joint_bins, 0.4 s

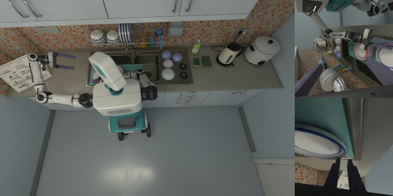R joints 61 -7 -95 79 32 -34 37, 418 310 49, 30 76 -57, -93 36 0, 20. L joints 91 82 -65 79 147 -102 23, 402 362 398, 8 -86 -50, -5 50 -86, 128. Torso joints 366. Base. Camera -392 -174 1350, 39 -3 -92, -12 -99 -2

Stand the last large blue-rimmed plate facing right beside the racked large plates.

121 123 125 114 124 137 125 41 128 128 128 128 128 128 128 255 128 128 128 128
